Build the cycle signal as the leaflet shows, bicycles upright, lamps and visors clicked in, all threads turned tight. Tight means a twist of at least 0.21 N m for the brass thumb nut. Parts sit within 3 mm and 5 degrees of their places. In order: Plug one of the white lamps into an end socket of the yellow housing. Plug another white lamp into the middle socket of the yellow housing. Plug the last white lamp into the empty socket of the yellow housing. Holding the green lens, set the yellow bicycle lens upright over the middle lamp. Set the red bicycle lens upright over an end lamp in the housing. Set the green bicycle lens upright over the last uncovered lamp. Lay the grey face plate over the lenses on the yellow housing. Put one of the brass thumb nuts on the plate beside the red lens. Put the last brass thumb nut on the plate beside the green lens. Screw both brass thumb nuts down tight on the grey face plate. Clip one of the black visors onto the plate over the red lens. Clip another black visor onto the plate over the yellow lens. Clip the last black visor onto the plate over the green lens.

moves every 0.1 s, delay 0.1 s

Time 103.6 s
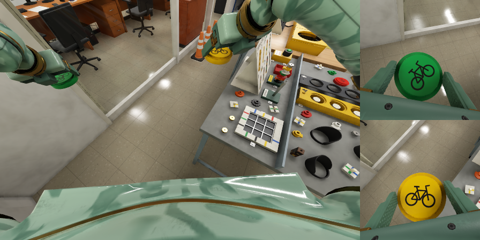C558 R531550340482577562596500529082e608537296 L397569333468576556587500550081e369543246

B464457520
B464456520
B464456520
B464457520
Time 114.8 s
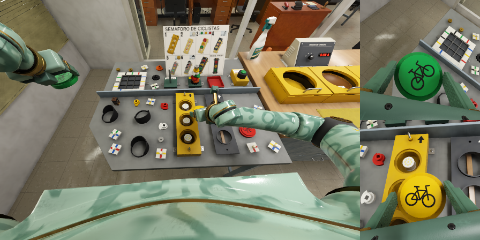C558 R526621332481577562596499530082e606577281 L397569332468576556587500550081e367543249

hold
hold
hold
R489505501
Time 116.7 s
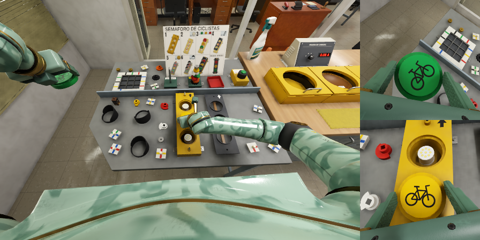C558 R511635334483576562596498529082e590586284 L397569332468576556587500550081e367543249

hold
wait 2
R500501499500500500510
R500501499500500500509
hold
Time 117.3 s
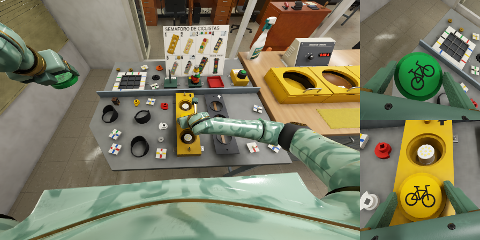C558 R511635334482576562596499529092e590587284 L397569332468576556587500550081e367543249

hold
hold
hold
R501488500
R503477500499501501507
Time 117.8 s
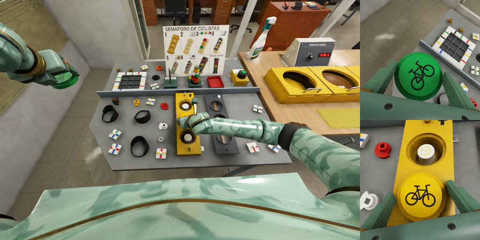C558 R511634333482576562596498529091e591586284 L397569332468576556587500550081e367543249

R510475499496508505500
R518481497492515510500
R525490495489522514500
R530498495487526517500
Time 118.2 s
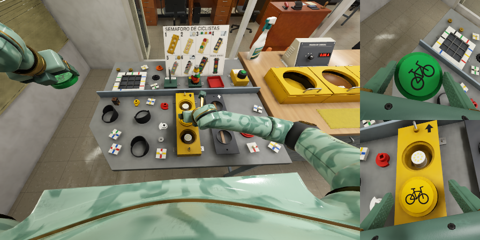C558 R518626332484580558599513509098e596585282 L397569333468576556587500550081e367543249

R532502495487528517500
R533502495487529516500
R533502494487529514500
R532502494487529514500
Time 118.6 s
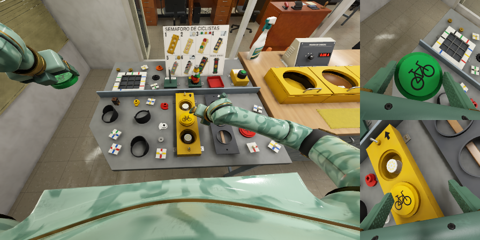C558 R531627330486587548587534464098e605584275 L397569332468576556587500550081e367543249

R532501494488530513500e516498485
R532501494488531512500
R532502494488531511500
R532502495488531511500
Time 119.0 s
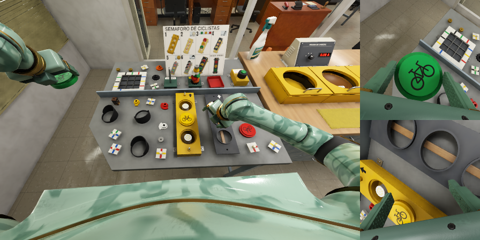C558 R545627327489592538555538425098e612582269 L397569332468576556587500550081e367543249

R532502494489532510500
R532501494489532509500
R532501494489533508500
R532502494489533507500
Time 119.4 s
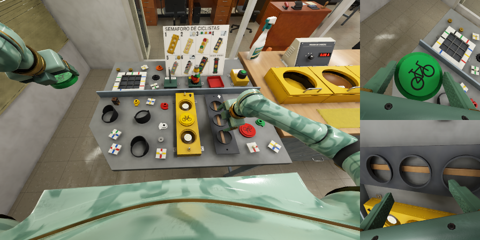C558 R558628325492596528508529405098e619577265 L397569332468576556587500550081e367543249

R532502494489533506500
R532501494490533505500
R533501494490534504500
R532501494490534503500
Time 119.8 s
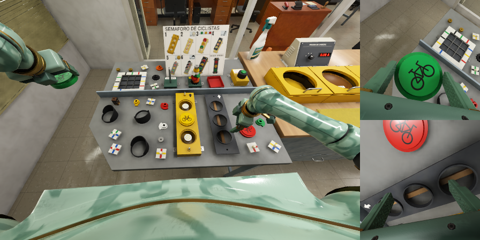C558 R572628323495598517459514410098e625571261 L397569332468576556587500550081e367543249

R532501494490534502500
R532501494491533502500
R531501494492532501500
R529501494493531500500
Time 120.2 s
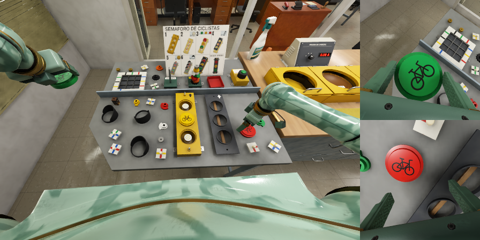C558 R585629320498600506421502439098e629566259 L397569332468576556587500550081e367543249

R523500495494525499500
R516500497496517499500
R508500499498509499500
R503499499
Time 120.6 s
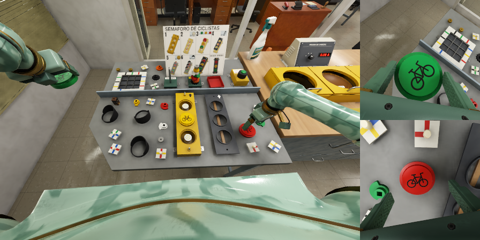C558 R593629319500600500407500463098e630563258 L397569332468576556587500550081e367543249

hold
hold
R500498500500496500500
R500496500500492500500
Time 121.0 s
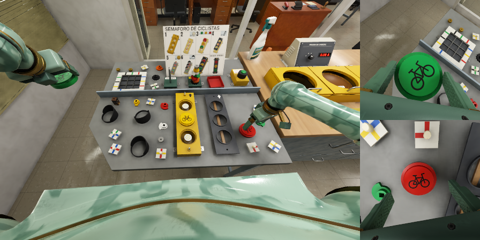C558 R593629319500600500408500461098e630563258 L397569332468576556587500550081e367543249

R501497500500487500500
R501499500500484500500
R501501501500482500500
R500501501500481500500
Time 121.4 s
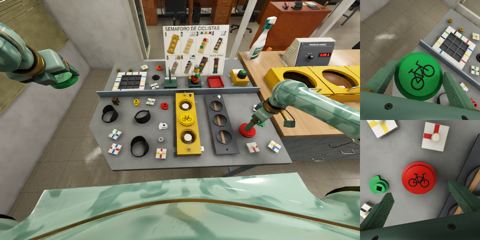C558 R593628319500600500418500442098e630563258 L397569332468576556587500550081e367543249

R501501500500481500500
R501501500500482500500
R501501500501483500500
R500501500501484500500
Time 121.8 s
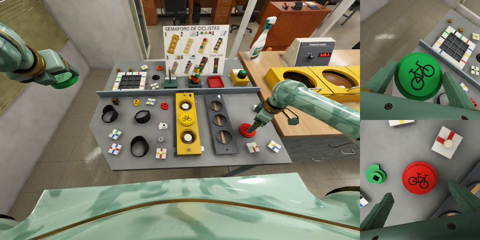C558 R593629319500600500437500423098e630563258 L397569332468576556587500550081e367543249

R501500500500487500500
R501500500500490500500
hold
hold
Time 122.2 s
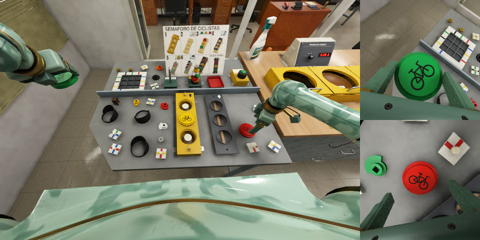C558 R594629319500600500449500414098e630563258 L397569332468576556587500550081e367543249

hold
R499509500e496509499
R499519500
R499523500
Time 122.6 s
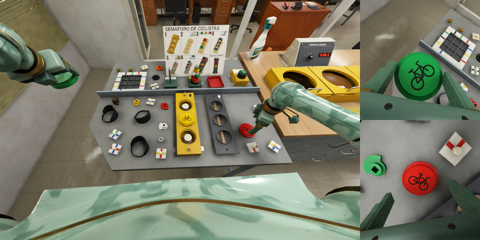C558 R593633319500600500449500414098e629567257 L397569333468576556587500550081e367543249

R499522500
R499520500
R500518500
R500517500
